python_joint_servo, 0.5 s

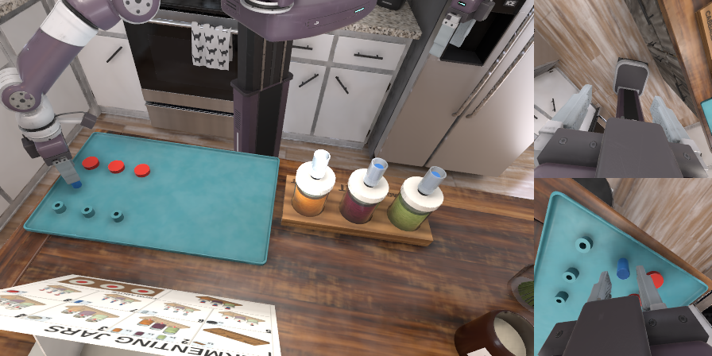R joints 94 89 6 32 0 53 0, 17 -742 60, -1 0 -100, -100 8 0, 42. L joints -6 10 26 111 0 34 6, 384 151 300, 0 0 -100, 0 -100 0, 94. Torso joints 971. Base. Camera 664 -715 641, -46 45 -76, 63 77 8
right.servo_j([1.647, 1.547, 0.110, 0.556, -0.005, 0.922, 0.005])
right.gripper.move(0.042)
left.servo_j([-0.109, 0.172, 0.446, 1.938, 0.000, 0.586, 0.109])
left.gripper.move(0.094)
torso.move(0.971)
base.move(0.000, 0.000, 0.000)

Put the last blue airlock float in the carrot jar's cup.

right.servo_j([1.647, 1.576, 0.096, 0.534, -0.006, 0.928, 0.004])
right.gripper.move(0.011)
